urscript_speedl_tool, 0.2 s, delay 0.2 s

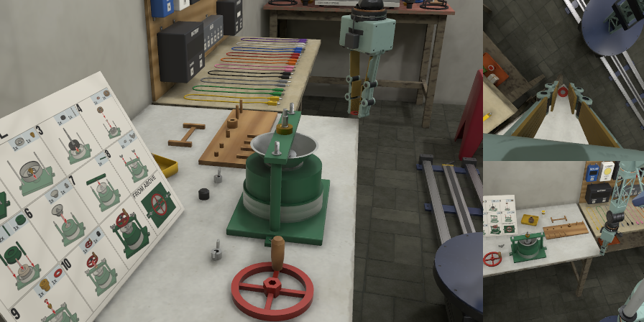R 322 481 1366, -1 100 0, 54 1 -84, 27. Camera 517, 0 43 90, 100 1 0

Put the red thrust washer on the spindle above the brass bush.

speedl(in_tool([-0.077, 0.016, -0.042, 0.00, 0.00, 0.00]), a=5)
rq_move(220)
